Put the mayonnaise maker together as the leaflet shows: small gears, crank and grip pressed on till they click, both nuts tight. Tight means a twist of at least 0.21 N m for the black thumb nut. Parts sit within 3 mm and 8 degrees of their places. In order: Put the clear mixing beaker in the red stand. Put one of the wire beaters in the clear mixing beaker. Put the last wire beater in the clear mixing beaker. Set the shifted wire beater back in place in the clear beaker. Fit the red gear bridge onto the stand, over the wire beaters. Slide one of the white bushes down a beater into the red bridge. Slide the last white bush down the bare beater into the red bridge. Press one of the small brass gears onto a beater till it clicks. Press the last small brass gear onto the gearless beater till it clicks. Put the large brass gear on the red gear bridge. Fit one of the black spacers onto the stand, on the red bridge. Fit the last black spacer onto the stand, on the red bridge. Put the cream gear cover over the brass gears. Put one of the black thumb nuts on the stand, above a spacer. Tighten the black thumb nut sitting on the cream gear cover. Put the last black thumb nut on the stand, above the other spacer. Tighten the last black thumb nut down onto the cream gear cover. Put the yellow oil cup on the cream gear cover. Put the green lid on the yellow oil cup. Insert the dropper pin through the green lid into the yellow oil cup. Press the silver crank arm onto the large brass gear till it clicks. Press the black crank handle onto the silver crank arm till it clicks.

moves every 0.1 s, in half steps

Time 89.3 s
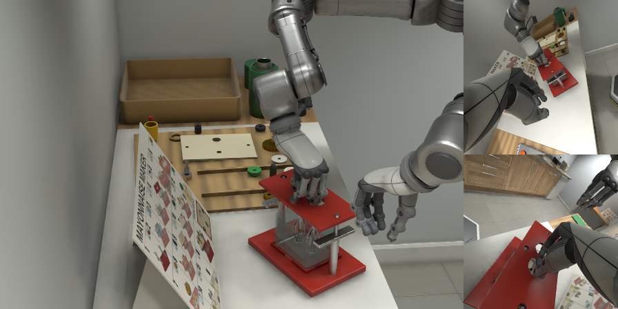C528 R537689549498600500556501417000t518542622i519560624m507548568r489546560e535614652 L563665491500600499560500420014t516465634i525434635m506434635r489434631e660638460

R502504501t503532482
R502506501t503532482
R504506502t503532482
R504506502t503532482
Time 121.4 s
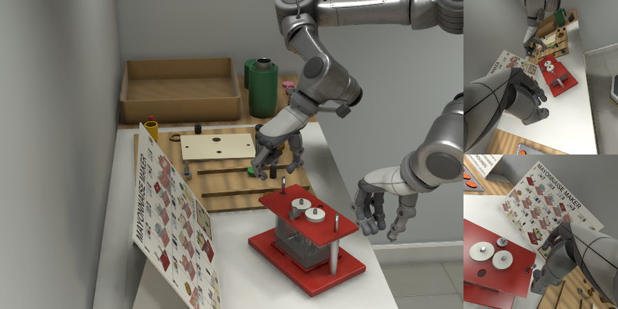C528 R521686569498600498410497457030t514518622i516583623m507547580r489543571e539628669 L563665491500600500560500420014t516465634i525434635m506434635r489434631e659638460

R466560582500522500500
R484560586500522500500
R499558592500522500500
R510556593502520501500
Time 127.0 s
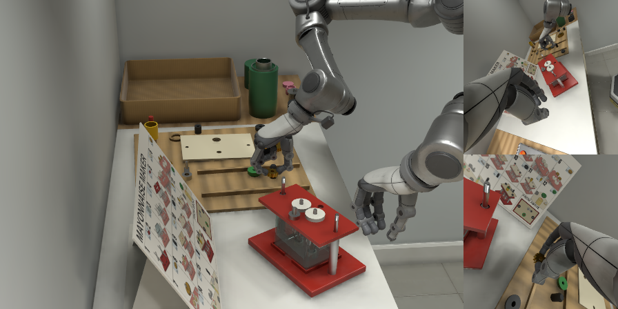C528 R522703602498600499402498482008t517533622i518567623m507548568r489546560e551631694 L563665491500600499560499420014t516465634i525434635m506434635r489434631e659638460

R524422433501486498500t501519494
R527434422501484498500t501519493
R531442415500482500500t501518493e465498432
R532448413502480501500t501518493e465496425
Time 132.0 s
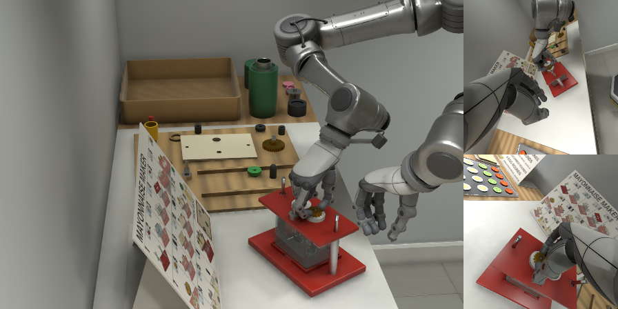C528 R541695545505600501418505443008t517533621i519567621m507548568r489546560e538638647 L563665491500600499560500420014t516465634i525434635m506434635r489434631e659638460

Rt503532486
Rt503532486
Rt503532486
Rt503532486
R503514504t502522493i504480491
R503502504t501505499i501495499
R504492505t500499500i500500501
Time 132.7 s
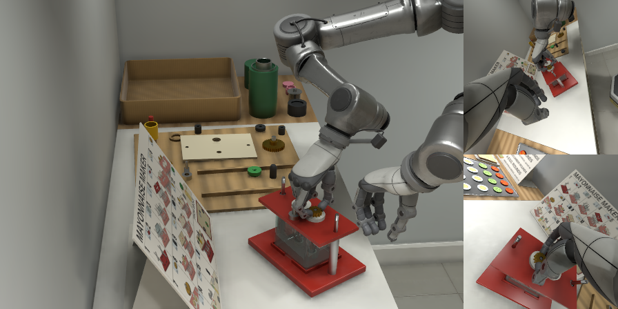C528 R541694545506600501418505443009t517532621i519566621m507548568r489546560e538638647 L563666491500600500560500420014t516465634i525434635m506434635r489434631e659638460

R504490502i500501500
R504486502
R504468502t500500499i500500499
R498450508502502501500t500497500i500503500
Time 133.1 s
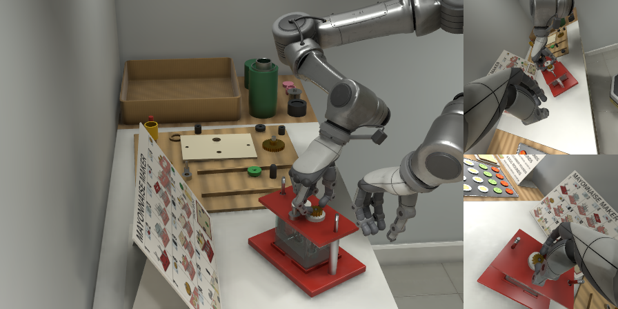C528 R541691546506600501418506443010t517531621i519568622m507548568r489546560e537636647 L563665491500600499560500420014t516465634i525434635m506434635r489434631e659638460

R483438523502512501500t499495501i499507501m500499504r500498504
R467440541502522501500t499495501i499507501m500498507r500497507e493458526
R452464556502530501500i499505501m500498508r500498508e498470535
R444488568502536501500i499503501m500500507r500499506e502482539
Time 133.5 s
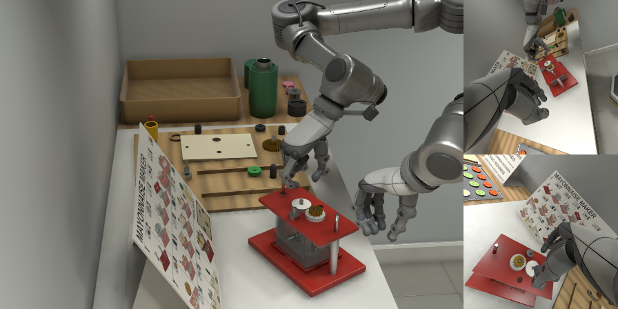C528 R534680553506600502411506455018t516526622i518575623m507546575r489543567e536629653 L563665491500600500560500420014t516465634i525434635m506434635r489434631e659638460

R441506573503538504500m500501505r500500504e505494543
R441512573503538504500e506500539
R441518570504538502500t500499500e507504538
R441518570504538502500r500500501e507502533
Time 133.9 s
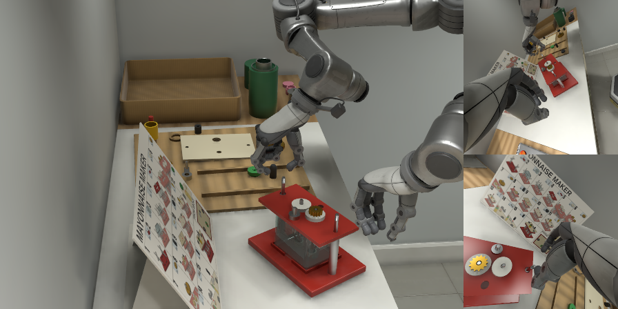C528 R521683568505600501402505482020t516525622i517577623m507547580r489543571e538628662 L563665491500600499560500420014t516465634i525434635m506434635r489434631e659638460

R442518571503538504500e507500533
R442518571503538504500
R442516571503538504500
R442516571503538504500
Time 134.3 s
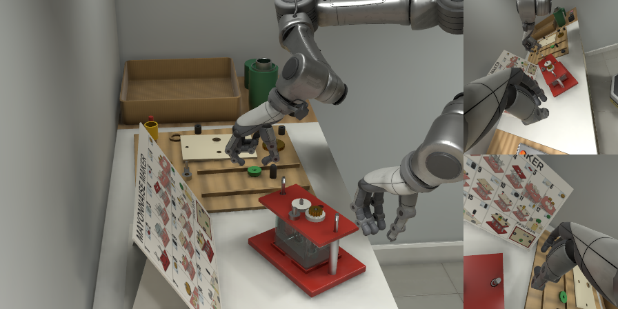C528 R508687583504600502401504510021t515524622i517577623m507547580r489543571e540628670 L563665491500600499560500420014t516465634i525434635m506434635r489434631e659638460

R441516570503538504500
R441518570501538503500
R443518570501538503500e503498511
R443516570503538504500
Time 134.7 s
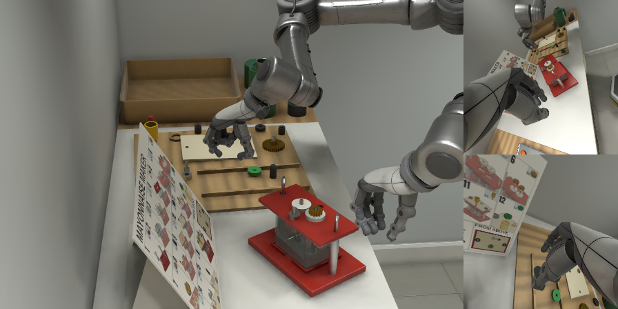C528 R495691599503600501407503537021t515524622i517577623m507547580r489543571e541628675 L563665491500600499560500420014t516465634i525434635m506434635r489434631e659638460

R443514570503538504500
R443516570503538504500
R443516570502536505500
R443516570500536504500
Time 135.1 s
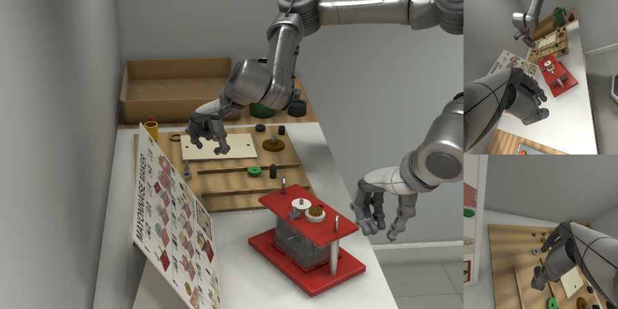C528 R482695613502600502421500561021t515524622i517577623m507547580r489543571e542629676 L563665491500600499560500420014t516465634i525434635m506434635r489434631e659638460

R442516571501538503500e498512487
R441516569501538503500e496510482
R441516569502538505500e494512477
R443520570502538505500e494518472
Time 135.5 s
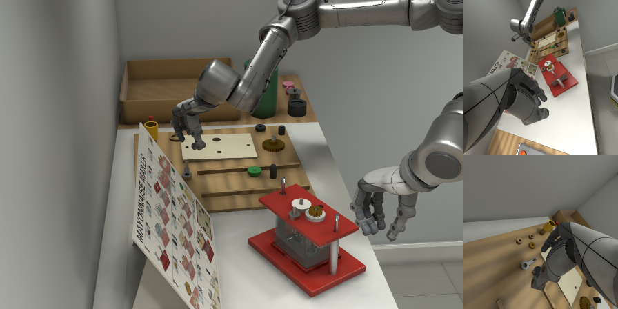C528 R471699627501600501438500579021t515524622i517577623m507547580r489543571e542631675 L563665491500600499560499420014t516465634i525434635m506434635r489434631e659638460

R443526570501538503500e492524460
R446536564501536503500e491530448
R454550553502530505500
R468556540502522505500
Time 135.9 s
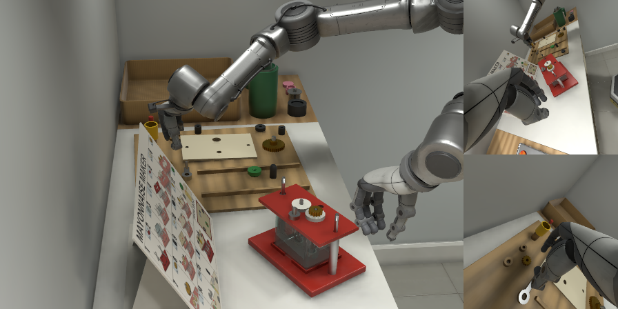C528 R458708642500600501464499593021t515524622i517577623m507547580r489543571e540637666 L563665491500600499560499420014t516465634i525434635m506434635r489434631e660638460

R485550519
R497536505501502503500
R503516499
hold
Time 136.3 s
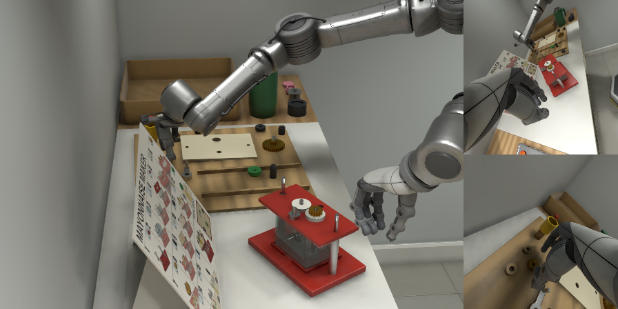C528 R455716645500600501469499595021t515524622i517577623m507547580r489543571e541642661 L563665491500600499560499420014t516465634i525434635m506434635r489434631e660638460

hold
hold
hold
hold
R506496497
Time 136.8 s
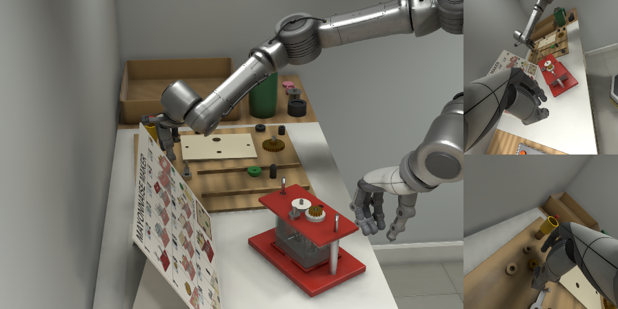C528 R455716645499600502468498595021t515524622i517577623m507547580r489543571e541642662 L563665491500600499560499420014t516465634i525434635m506434635r489434631e660638460

hold
hold
hold
R504514500
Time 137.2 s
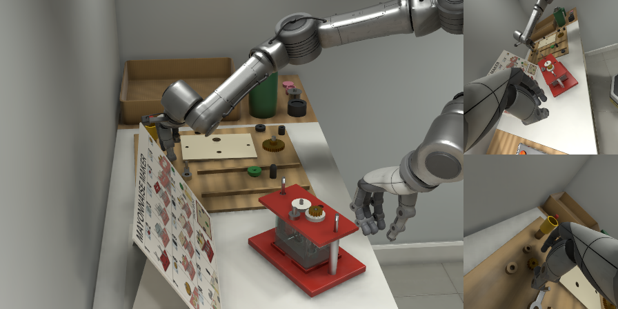C528 R455716645499600502468498595021t515524622i517577623m507547580r489543571e541642662 L563665491500600499560499420014t516465634i525434635m506434635r489434631e660638460

R504530500501500498500
R504536500
R503528499
R504516500
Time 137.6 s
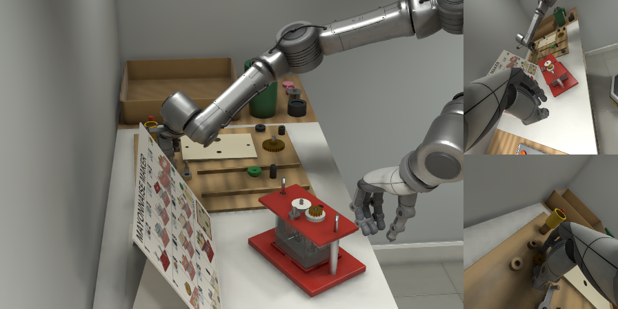C528 R455723645500600502468498595021t515524622i517577623m507547580r489543571e541646658 L563666491500600499560499420014t516465634i525434635m506434635r489434631e660638460

hold
hold
hold
Rt500501500i500499500
Rt501505500i501495500
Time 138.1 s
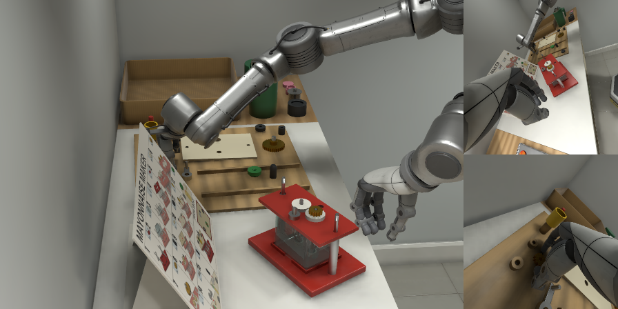C528 R455724645500600502468498595020t515525622i517576623m507547580r489543571e542647658 L563665491500600499560499420014t516465634i525434635m506434635r489434631e660638460

hold
Rt501504500i501495500
Rt500504500i500495500
Rt501504500
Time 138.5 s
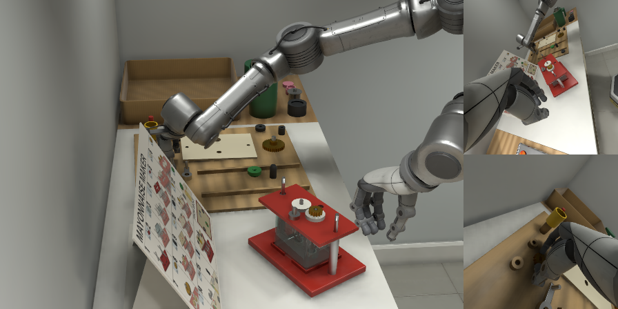C528 R455724645500600502468498595011t516531622i518570624m507547580r489543571e542647658 L563665491500600499560499420014t516465634i525434635m506434635r489434631e660638460

Rt500504500i500495500
Rt500502500i500497499
Rt501509498i502490496m500500498r500500498
Rt501516495i503484492m500500496r500500497
Rt501518493i503482491r500500497
